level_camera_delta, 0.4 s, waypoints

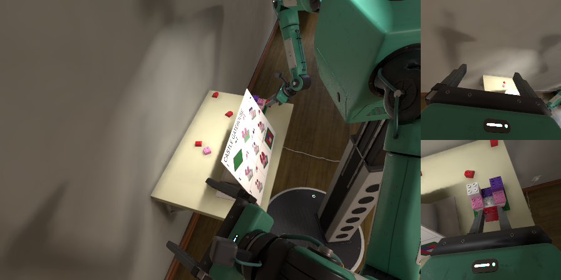R 220 971 1092, -59 76 28, 43 0 90, 31. L -62 429 213, -70 34 63, 55 -30 78, 110. Base. Camera 1065, -6 75 66, 100 8 0

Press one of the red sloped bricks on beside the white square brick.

R457490482500492500489 L500500501500500500500 B500500500
